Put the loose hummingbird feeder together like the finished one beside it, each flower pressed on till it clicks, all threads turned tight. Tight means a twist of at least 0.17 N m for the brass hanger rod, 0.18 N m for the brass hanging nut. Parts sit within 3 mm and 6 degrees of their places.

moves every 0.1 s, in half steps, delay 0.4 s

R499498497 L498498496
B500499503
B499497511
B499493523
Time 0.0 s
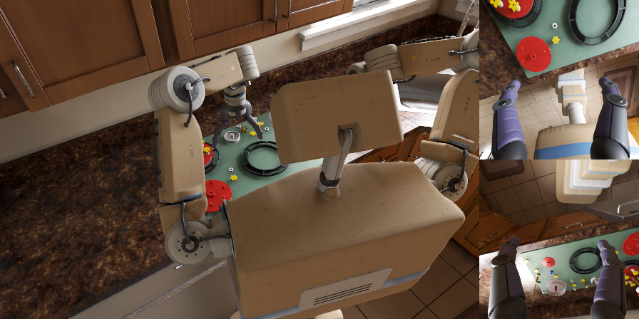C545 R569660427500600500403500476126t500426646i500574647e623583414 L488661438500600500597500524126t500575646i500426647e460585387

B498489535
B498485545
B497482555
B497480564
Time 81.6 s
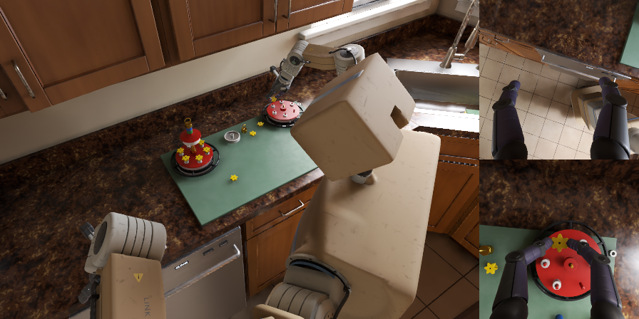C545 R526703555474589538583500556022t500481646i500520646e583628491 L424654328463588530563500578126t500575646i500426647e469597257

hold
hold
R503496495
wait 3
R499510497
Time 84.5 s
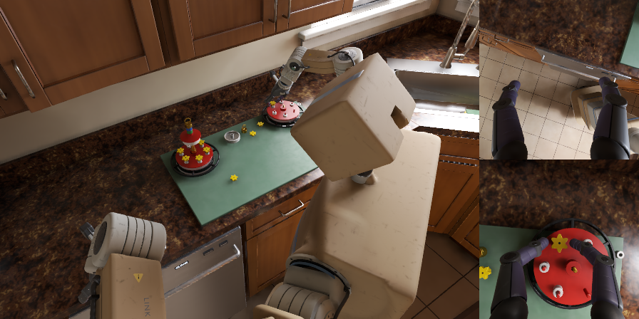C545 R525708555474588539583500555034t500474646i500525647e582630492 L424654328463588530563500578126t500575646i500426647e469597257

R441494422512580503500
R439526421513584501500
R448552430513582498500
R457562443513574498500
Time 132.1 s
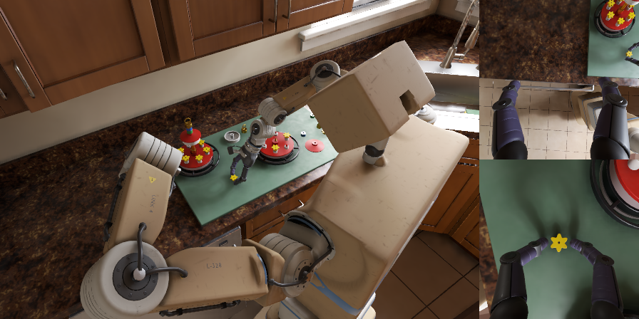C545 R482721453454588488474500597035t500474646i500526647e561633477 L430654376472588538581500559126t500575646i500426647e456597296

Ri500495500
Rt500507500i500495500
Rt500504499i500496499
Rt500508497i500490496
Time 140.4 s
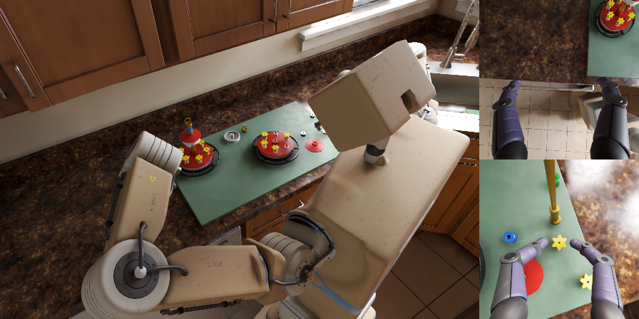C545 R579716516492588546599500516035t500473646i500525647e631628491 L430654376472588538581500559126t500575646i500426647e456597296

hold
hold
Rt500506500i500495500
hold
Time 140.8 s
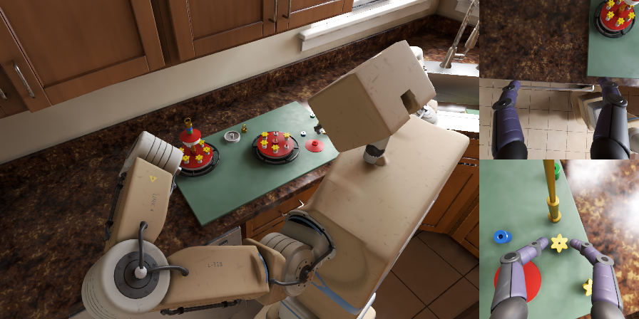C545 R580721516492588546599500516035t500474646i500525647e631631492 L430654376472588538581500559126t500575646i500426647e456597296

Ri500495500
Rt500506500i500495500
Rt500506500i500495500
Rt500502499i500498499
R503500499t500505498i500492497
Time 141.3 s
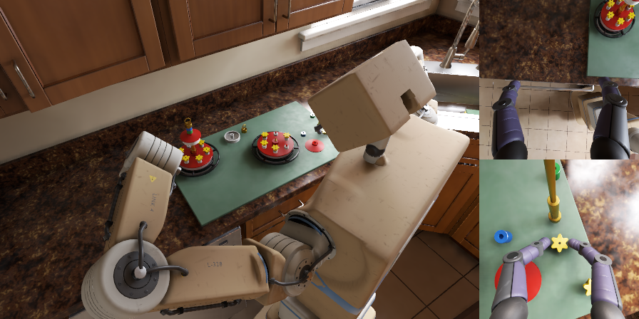C545 R579721516492588546599500516027t500478646i500522647e631631492 L430654376472588538581500559126t500575646i500426647e456597296

Rt500509496i500486494
Rt500508497i500488496
Rt500510497i500487496
Rt500508497i500490497
Rt500509497i500488496
Rt500510496i500486495
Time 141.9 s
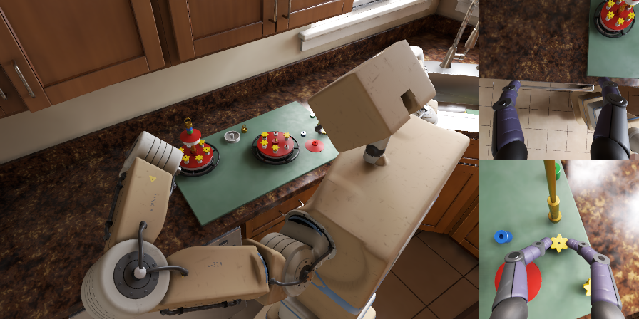C545 R579721516492588546599500516023t500480646i500519646e631631492 L430654376472588538581500559126t500575646i500426647e456597296

Rt500512496i500485495
hold
R497482494500502500500t500506498i500492498
R488456489500506500500t500507498i500490497
R462436473500518500500t500505498i500491497
R432436454498534499500i500492497e351420510
R408442440499546497500t500506498i500490497e296394488
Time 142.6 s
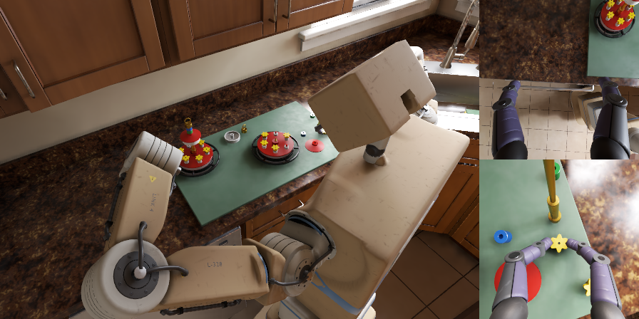C545 R580721516492588546599500516022t500481646i500519646e631631492 L430654376472588538581500559126t500575646i500426647e456597296

R398450432502552497500t500508497i500489496e283396455
R399460430501550498500t500509497i500487496e313428431
R400462428500550500500t500510497i500486495e342450418
R399468430500550500500t500511496i500484494e360466407
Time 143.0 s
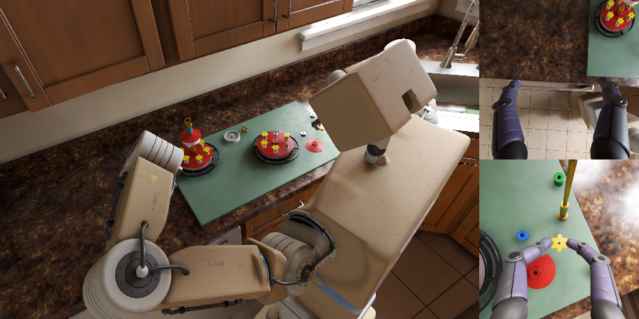C545 R570710510499589546600501500023t500480646i500519646e606617492 L431654376472588538581500559126t500575646i500426647e456597296

R401476431500548500500e375488404
R415494439499540502500e400508417
R440512456499528502500t500509497i500486495e430520441
R468518475499518502500t500505498i500491497
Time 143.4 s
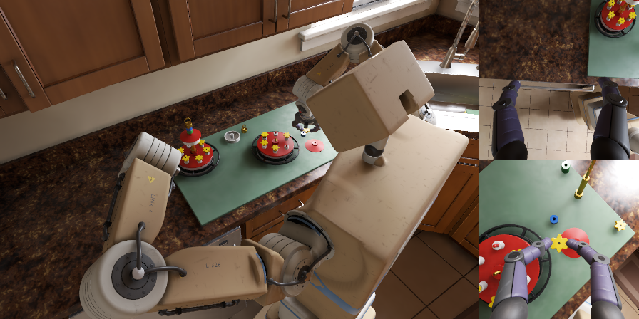C545 R550702496517588544594500465022t500481646i500519646e572604476 L430654376472588538581500559126t500575646i500426647e456597296

R492512491t500504499i500493498
hold
hold
hold
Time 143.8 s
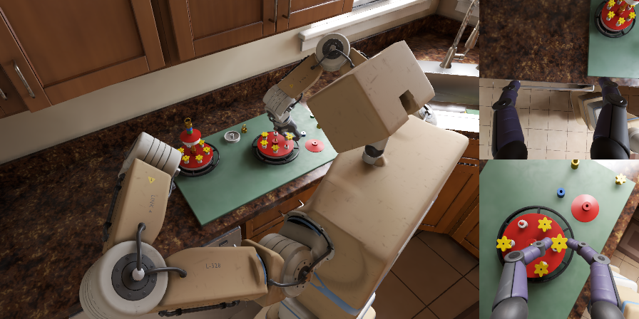C545 R535701485527588539582500443022t500481646i500519646e558606464 L430654375472588538581500559126t500575646i500426647e456597296

hold
hold
R507498504
hold
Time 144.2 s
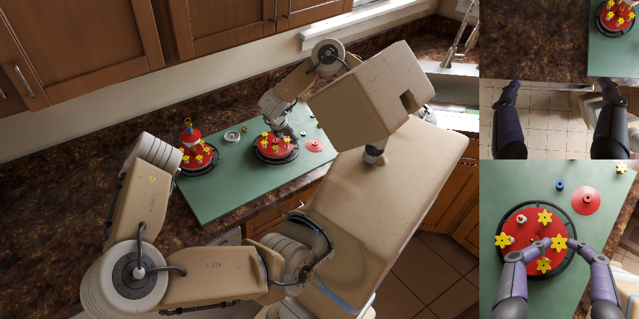C545 R534703484528588538581500441023t500480646i500519646e556607463 L430654376472588538581500559126t500575646i500426647e456597296

hold
hold
hold
R503510499
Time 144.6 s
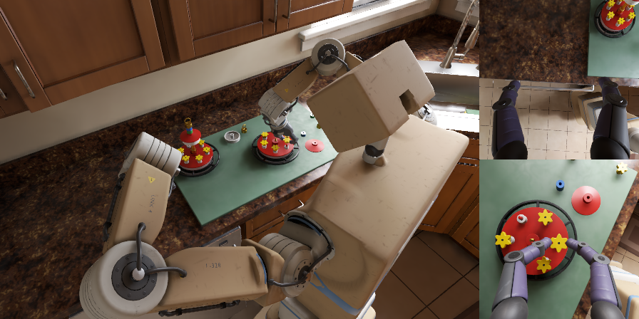C545 R534703484528588538581500441023t500480646i500519646e556607463 L430654375472588538581500559126t500575646i500426647e456597296

R503522499500498500500
R503524499
R504518500
R504508500502500501500
hold
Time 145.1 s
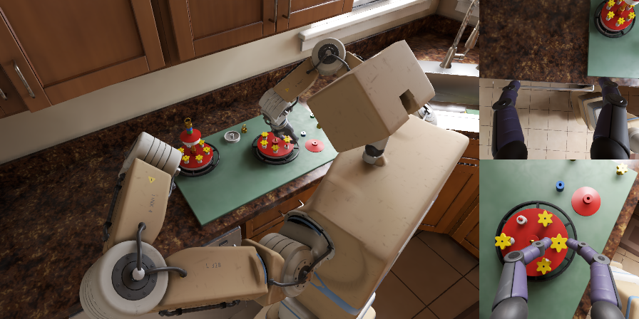C545 R534704484528588538581500441023t500480646i500519646e556609463 L430654375472588538581500559126t500575646i500426647e456597296

hold
hold
Rt500503499i500497499
Rt500501500i500499500
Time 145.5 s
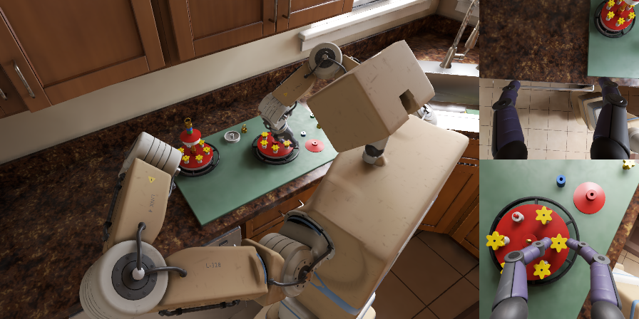C545 R534708484527588538581500442023t500480646i500519646e555611464 L430654376472588538581500559126t500575646i500426647e456597296

Rt500498500i500502500
Rt500496500i500504500
Rt500495500i500505500
hold
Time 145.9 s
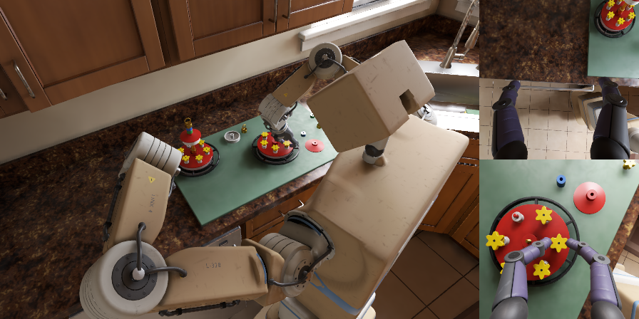C545 R534708484527588538581500442023t500479646i500519646e555611464 L430654376472588538581500559126t500575646i500426647e456597296

hold
hold
hold
hold
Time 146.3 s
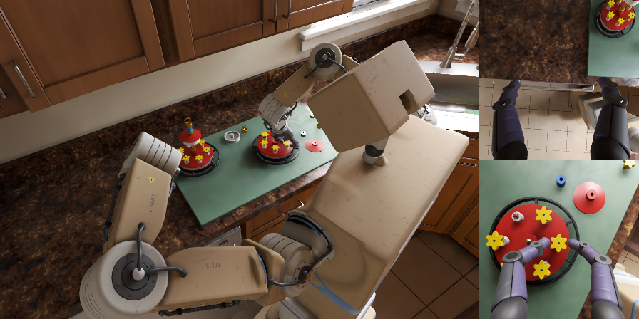C545 R534708484527588538581500442032t500475646i500523647e555611464 L430654376472588538581500559126t500575646i500426647e456597296

R514480504497494501500
R532464509496486500500
R568472519491468499500
R601496526486452501500
R619512530481444501500e632488588
R620516528481442501500e653514591
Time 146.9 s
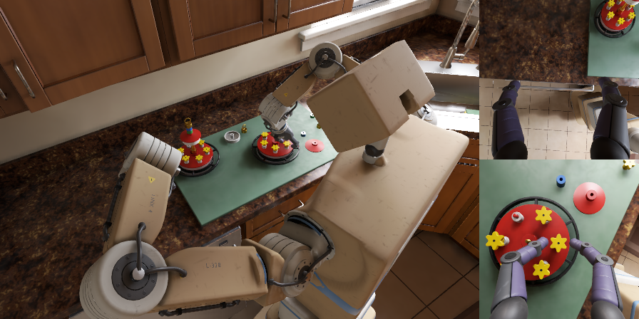C545 R534707484527588538582500443035t500474646i500525647e556610464 L430654376472588538581500559126t500575646i500426647e456597296

R619516530481442501500e673534580
R616514531483442502500e696548561
R619514530483442502500e714566534
R617514529484444500500e716588503
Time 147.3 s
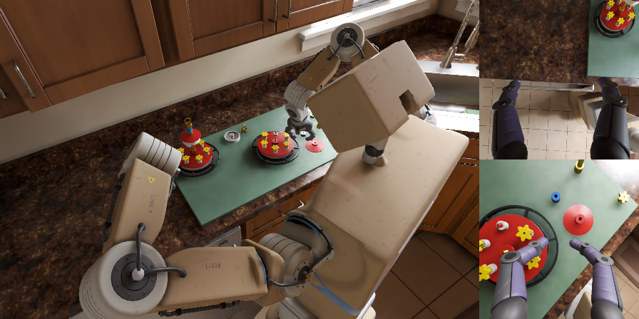C545 R554705490514592536596496474035t500474646i500525647e584604482 L430654376472588538581500559126t500575646i500426647e456597296

R617514529482444499500e703604470
R607516527484446500500e665606447
R578524517488460500500e602584455
R546530508494476499500
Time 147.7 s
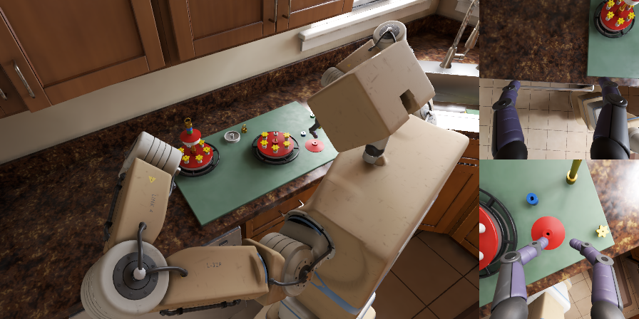C545 R574708496500596528599497510035t500474646i500525647e615612490 L430654376472588538581500559126t500575646i500426647e456597296

R521522503
hold
hold
hold
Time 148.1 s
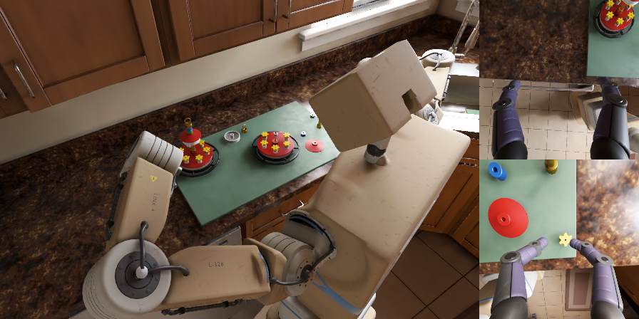C545 R594712501491598516590501544035t500474646i500525647e650632483 L431654376472588538581500559126t500575646i500426647e456597296

hold
hold
R498496496
hold
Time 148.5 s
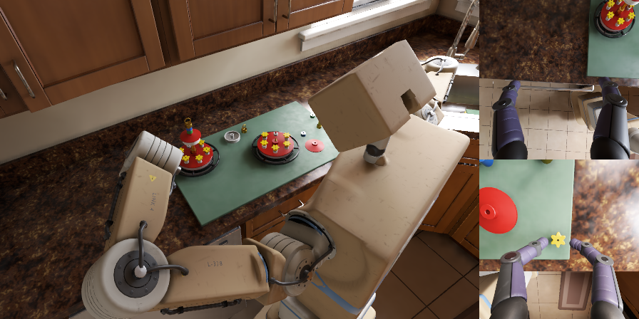C545 R597715502492599515588500548035t500474646i500525647e652635481 L430654376472588538581500559126t500575646i500426647e456597296

hold
hold
R500510496
R500520496500498500500
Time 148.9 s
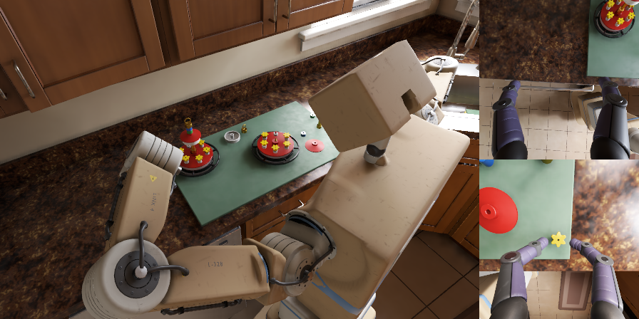C545 R596715502492599515588500548035t500474646i500525647e652634481 L430654376472588538581500559126t500575646i500426647e456597296

R502524497
R502520497
R501512498
hold
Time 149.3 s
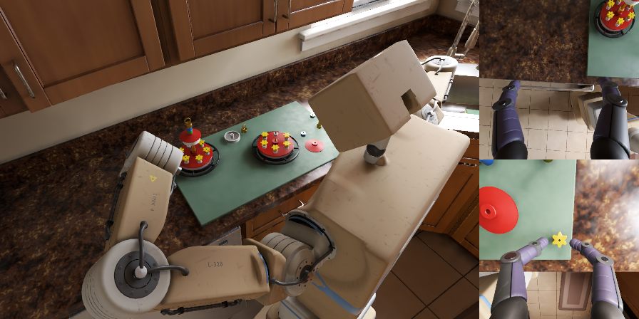C545 R596717501492599515588500548035t500474646i500525647e652635481 L430654376472588538581500559126t500575646i500426647e456597296

R501498498
hold
Rt500506500i500495500
hold
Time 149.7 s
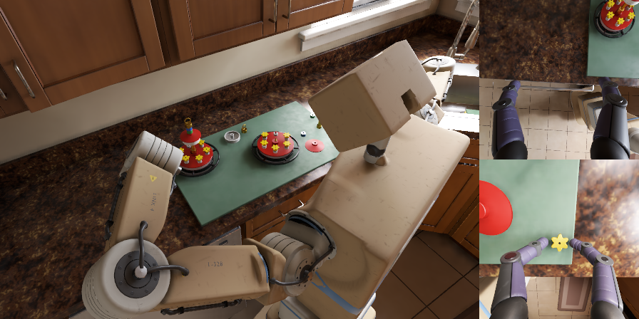C545 R596721501492599515587500549035t500474646i500525647e651635482 L430654376472588538581500559126t500575646i500426647e456597296

Ri500495500
Rt500506500i500495500
Rt500506500i500495500
Rt500503499i500497499
Rt500506497i500491497
Rt500510495i500485494
